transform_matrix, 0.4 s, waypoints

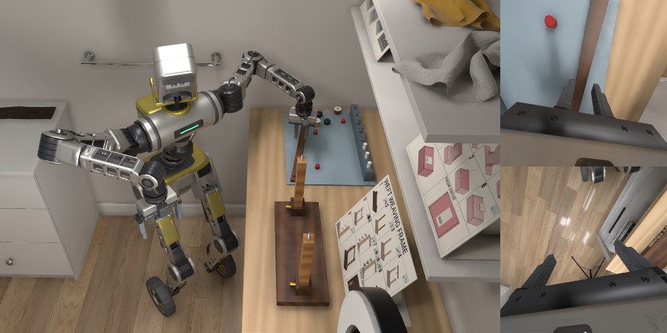R 376 -275 288, 0 0 -100, 0 100 0, 110. L 157 506 98, 0 0 -100, -76 -65 0, 31. Base. Camera 1310 -662 1437, -58 45 -68, 61 79 0
right matrix: -1.000 0.001 0.001 0.376 0.001 1.000 0.000 -0.275 -0.001 0.000 -1.000 0.288; gripper: 0.110
left matrix: 0.646 -0.764 -0.003 0.157 -0.764 -0.646 -0.004 0.506 0.001 0.005 -1.000 0.098; gripper: 0.031
base: 0.000 0.000 0.000

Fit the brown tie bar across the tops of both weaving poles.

left matrix: 0.649 -0.761 0.000 0.156 -0.761 -0.649 0.002 0.508 -0.002 -0.002 -1.000 0.092
